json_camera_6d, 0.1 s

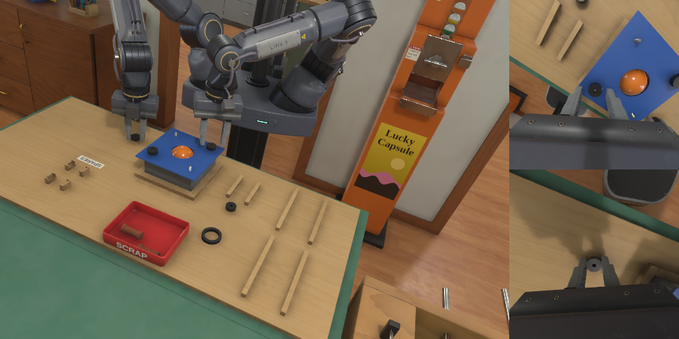R -327 -94 1053, -18 79 59, 98 11 16, 25. L -105 -75 965, -18 79 59, -97 -3 -25, 40. Base. Camera 634, 18 -79 -59
{"right": {"position": [-0.327, -0.094, 1.053], "rotation": [-0.063, -0.610, 0.790, 0.981, 0.108, 0.162], "gripper": 0.025}, "left": {"position": [-0.105, -0.075, 0.965], "rotation": [0.182, 0.614, -0.768, -0.966, -0.032, -0.255], "gripper": 0.040}, "base": [0.000, 0.000, 0.000]}

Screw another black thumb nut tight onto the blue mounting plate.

{"right": {"position": [-0.326, -0.094, 1.053], "rotation": [-0.063, -0.610, 0.790, 0.981, 0.109, 0.162], "gripper": 0.000}, "left": {"position": [-0.100, -0.082, 0.953], "rotation": [0.266, 0.615, -0.743, -0.947, 0.023, -0.320], "gripper": 0.041}, "base": [0.000, 0.000, 0.000]}
